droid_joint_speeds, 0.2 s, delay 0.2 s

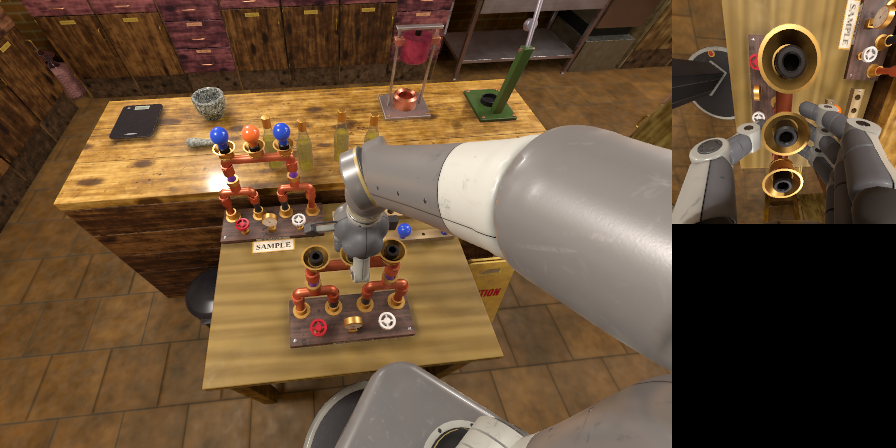R joints -73 3 -19 128 -12 52 1, 294 333 336, 4 8 -100, 79 61 8, 40, tips 0 -31 176, 30 28 178, 0 32 179, -30 27 178. Torso joints 844. Base. Head 32 55. Camera 1 195 922, 48 30 -82, 53 -85 0

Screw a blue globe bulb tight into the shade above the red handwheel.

[0.00, -0.01, 0.00, -0.01, -0.01, 0.02, 0.00, 0.56, 0.000, -0.062, -0.005, 0.000, 0.067, 0.000, 0.000, 0.061, -0.005, 0.000, 0.067, 0.000, 0.000, 0.000, 0.000, 0.00, 0.00, 0.00]
